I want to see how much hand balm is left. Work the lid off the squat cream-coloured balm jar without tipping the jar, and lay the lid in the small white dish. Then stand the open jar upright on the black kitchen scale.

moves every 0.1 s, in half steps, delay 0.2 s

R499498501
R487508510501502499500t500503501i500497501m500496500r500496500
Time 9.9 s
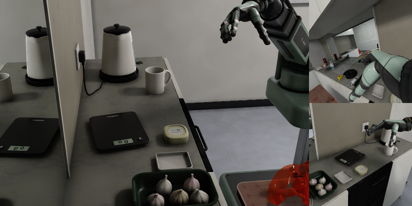C527 R564574496511559420409474468096t515488623i521606624m504606625r487607622e596569560

R469520526506504497500t500505501i500495501m500495500r500495500
R450538543510506496500m500495500r500496500
R436548557513508496500t500505501i500496501m500498500
R426558565515510493500t500501500i500499500
R419564572515510493500t500499500i500501500
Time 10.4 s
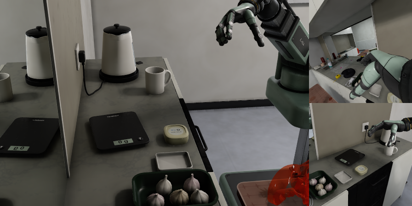C527 R560577499510561421408476469093t515493624i521601625m504602625r488602622e593570562

R415570573518510493500
R410572575518512493500i500501500
R412574573518512493500
R412578570518512493500
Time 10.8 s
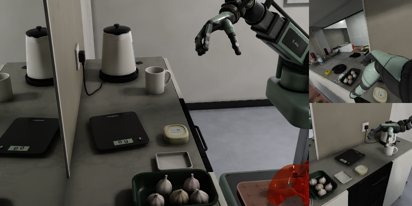C527 R546588511509567427406482472093t515493624i521601626m504601625r488602622e584575570

R415580568518512493500
R416584563520512491500
R419590558520512491500
R421596552520512494500
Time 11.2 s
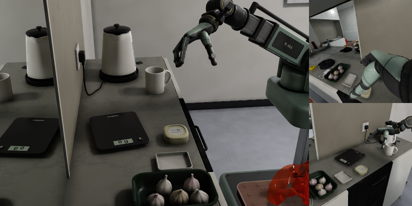C527 R531602524508574434403490477093t515493624i521601626m504601625r488602622e573581576

R427602541520512494500
R435606529520512494500
R449604512517512494500
R465598496514510494500
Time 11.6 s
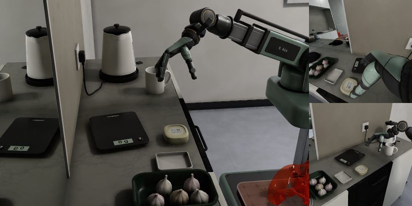C527 R517619534507581442401497483093t515493624i521601626m504601625r488602622e562590579

R480584483510508496500
R490568479508506497500
R496544482
R500520489
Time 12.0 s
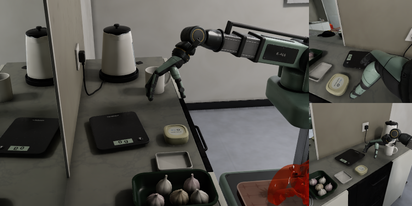C527 R510637535507586449401502489093t515493624i521601626m504601625r488602622e556601575

hold
hold
hold
hold
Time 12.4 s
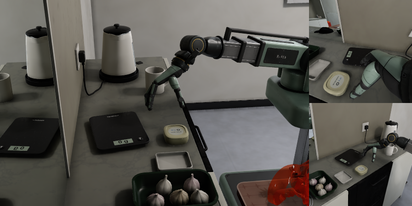C527 R510643532507587451400503491093t515493624i521601626m504601625r488602622e556605572

hold
R499498501
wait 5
R510494481500498500500
R519492460
R529494439
R532504430500498500500
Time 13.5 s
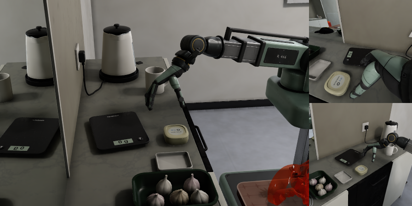C527 R510642531507587451401502490093t515493624i521601626m504601625r488602622e556605572

R529526433
R522546443
R512556462499498499500
R507556476
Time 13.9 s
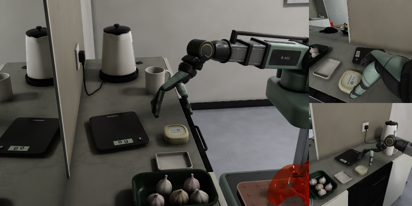C527 R516645519507587451401502489093t515493624i521601626m504601625r488602622e560606563

R503544486
R501534493
R500520497
hold
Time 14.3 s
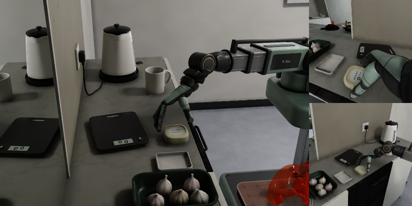C527 R517654514508586450401503488093t515493624i521601626m504601625r488602622e561613558

hold
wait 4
Rt500504500i500497500m500496500r500497500
Rt500505500i500496500m500495500r500495500
Rt500505500i500496500m500495500r500495500
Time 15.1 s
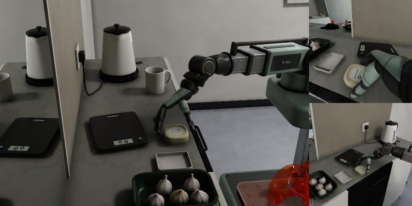C527 R517656514508587451401503488093t515493624i521601626m504601625r488601622e561616558

Rt500504500i500496500m500495500r500495500
Rt500505500i500496500m500495500r500495500
Rt500504500i500497500m500495500r500495500
Rt500504500i500497500m500495500r500495500
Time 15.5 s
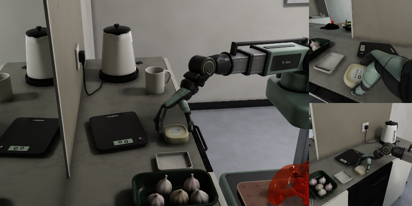C527 R517656514508587451401503488079t515500625i521594626m504594625r488595622e561616558

Rt500499500i500497500m499500500r500495500
Ri500497500m500501500r500495500
Rt500506500i500499500m500498500r500498500
Rt500520500i500494500m500494499
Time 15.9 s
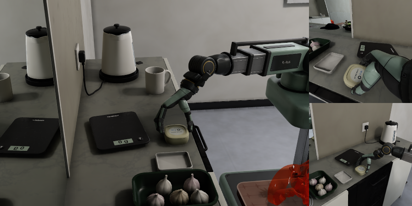C527 R517656514508587451401503488076t515500624i521591626m504592625r488588622e561616558

Rt501531498i500487500m500491499r500496500
Rt501532497i500484500m500490499
Rt501532496i500482499m501488499r500495500
Rr500495500
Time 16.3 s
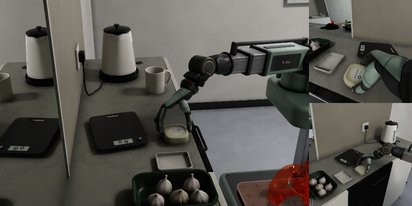C527 R517656514508586451401503488072t516504625i521591625m504591625r487588622e561616558

hold
Rr501495500
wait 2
Rt499527498i498485500m500491499
Rt499523499i498488501m500492500r500496500
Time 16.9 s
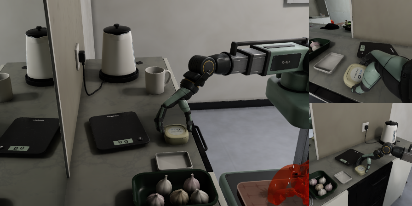C527 R517656514509586450401503488071t516504624i522591625m504590625r488586622e561615558

Rt499520500i498489501m501493500r500497500
Rt499518500i499490501m501494500r501497500
Rt498516499i499491500
Rm501495499r501498500
Rt498515500i499492500
Rm500506500r500505500
Rt499511500
Rm500506500r501506500
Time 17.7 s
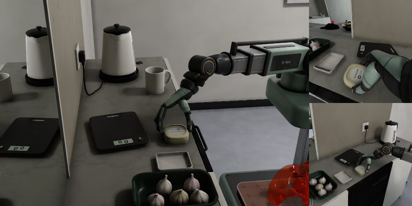C527 R517656514508586450401503488072t516503624i521591625m504590625r488587622e561615558

Rm500506500r500506500
Rm500506499r500506499
Rm500506499r500506499
Rm500506499r500505499
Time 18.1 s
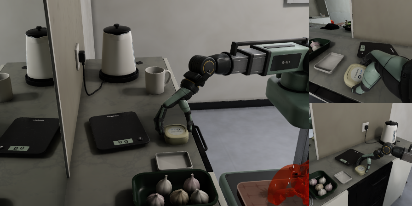C527 R517656514508586450401503488076t515504624i521592625m504598625r488594622e561615558

hold
hold
hold
R499492501
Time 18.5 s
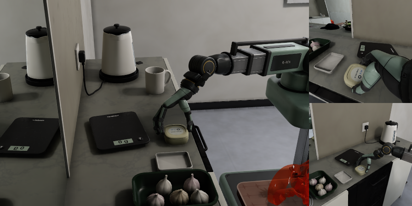C527 R517656514508586450401503488080t515504624i521592625m504606624r488601621e561615558

R499484501
R499474501
R499470501
R499466501
R499466501
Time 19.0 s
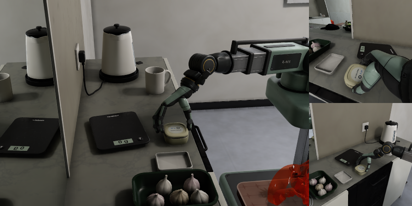C527 R517653514508587451401503488080t514504624i521592625m504606624r488601621e561614558

R499474501
hold
hold
hold
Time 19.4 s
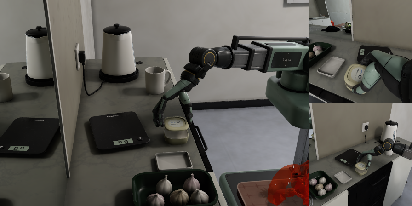C527 R517648514508587451401503488080t514504624i521592625m504606624r488601621e561609558

R497494489503486503500
R495490476504472507500
R494488466507460510500
R494490463507458510500
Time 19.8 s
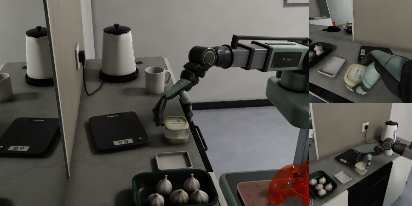C527 R517647513510587452401502484080t514504624i521592625m504606624r488601621e561609558

R494492463507458510500
R494494463507458510500
R494494463507458510500
R497494463509458508500
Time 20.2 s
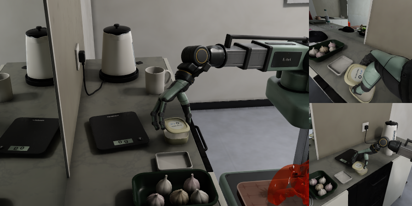C527 R516646506515590459408498460080t514504624i521592625m504606624r488601621e554607554

R495496462507458510500
R497496463506458508500
R495498465506458508500
R495498465509458508500
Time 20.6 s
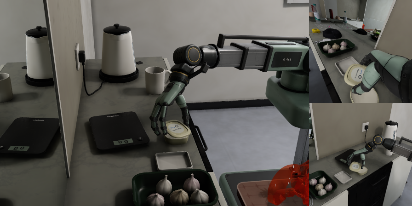C527 R516645500519593469422495438080t514504624i521592625m504606624r488601621e547605549

R495500462509458508500
R497500460509458508500
R498500462506458508500
R497500463507458510500
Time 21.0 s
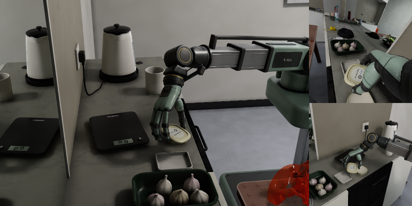C527 R515646494521595479441495419080t514504624i521592625m504606624r488601621e540604543

R495502465507458510500
R495504465507458510500
R497506463507458507500
R500506463507458507500
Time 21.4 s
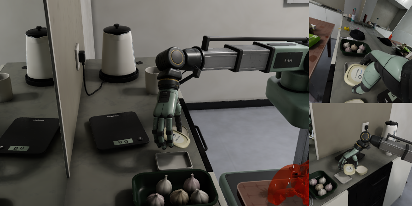C527 R515646487519597489464496407080t514504624i521592625m504606624r488601621e532603534

R498510465509458508500
R498512467507458510500
R498516470507460510500
R500516475506464508500
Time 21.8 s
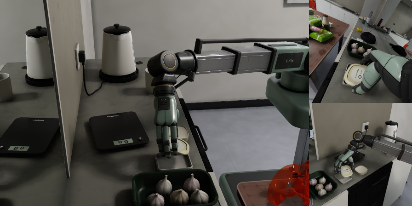C527 R514648481516599498490500401080t514504624i521592625m504606624r488601621e526602525

R498512484504476504500
hold
hold
hold
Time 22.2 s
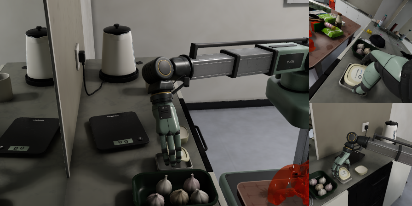C527 R514651477511599505509504401080t514504624i521592625m504606624r488601621e522603517

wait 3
R499506501
R500516500499500501500
R500522500
R500520500
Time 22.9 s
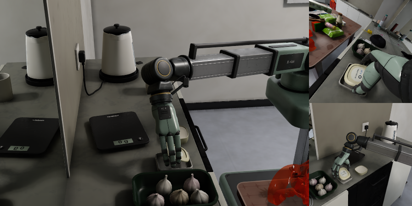C527 R514651477512599505510503401080t514504624i521592625m504606624r488601621e521604516

R500516503
R500514503
hold
R499502501
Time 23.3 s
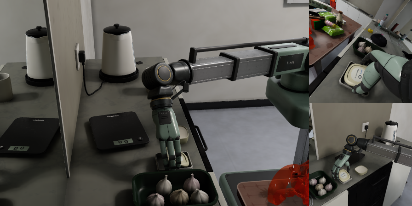C527 R514655477511599504510503401080t514504624i521592625m504606624r488601621e522607516

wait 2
Rt500505500i500495500r500501500
Rt501500500i500499500r501500500
Rt500499500i500501500m500501500r500501500
hold
Rt500499500i500501500m500502500r500502500
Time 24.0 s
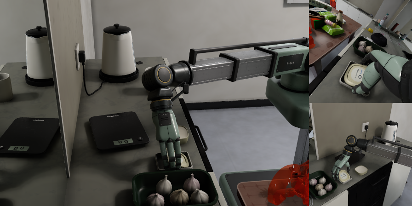C527 R514656477511599504510503401081t514503624i521593625m504606624r488601621e522608516

Ri500501500m500502500r500502500
Rt500496500i500505500m500502500r500505500
Rt500491500i500507500m500500501r500505500
Rt501491500m500499501r500502501
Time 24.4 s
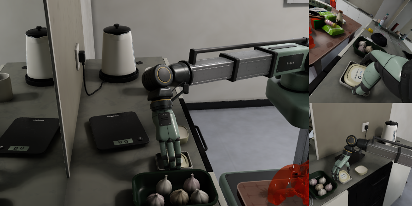C527 R514656477511599504510503401085t514502624i521594625m504608624r488604621e522608516

Rt501495500r500498501
Rm500499500
Rr499497500
Rr499497500
Rm500499500r500497500
